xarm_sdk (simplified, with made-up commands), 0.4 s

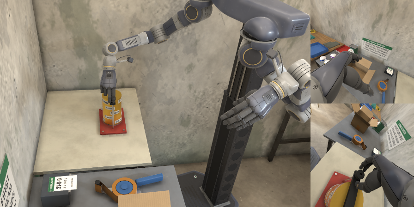R 485 -242 217, -1 -1 -100, 34 94 -1, 40, tips 15 19 125, 23 74 125, 6 74 126, -10 40 66, -21 39 60. L 278 392 552, 50 -50 -71, -78 -62 -11, 96, tips 15 12 123, 21 -106 124, 4 -106 125, -13 -107 122, -28 -104 102. Base. Camera 828 1007 1132, -34 -73 -59, -92 38 7
right.set_servo_cartesian([484.6, -242.5, 217.5, -179.3, -0.1, 160.0])
right.set_gripper_position(356)
right.move_thumb(14.6, 19.1, 124.6)
right.move_index(23.4, 74.5, 125.4)
right.move_middle(6.1, 74.2, 125.6)
right.move_ring(-9.7, 40.0, 66.0)
right.move_little(-21.5, 39.1, 59.7)
left.set_servo_cartesian([278.0, 391.7, 552.3, -171.1, -43.9, -57.9])
left.set_gripper_position(850)
left.move_thumb(15.1, 12.0, 123.1)
left.move_index(21.1, -105.7, 124.2)
left.move_middle(4.0, -106.2, 125.3)
left.move_ring(-12.5, -106.9, 121.5)
left.move_little(-28.1, -104.4, 102.2)
base.move(0.0, 0.0, 0.0)

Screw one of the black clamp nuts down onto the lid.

right.set_servo_cartesian([484.2, -240.0, 217.8, -180.0, -0.1, 203.8])
right.set_gripper_position(358)
right.move_thumb(14.7, 18.7, 124.5)
right.move_ring(-9.7, 39.9, 65.9)
right.move_little(-20.9, 39.2, 59.6)
left.set_servo_cartesian([278.2, 392.0, 552.2, -171.1, -43.9, -57.8])
left.move_thumb(15.0, 11.9, 123.1)
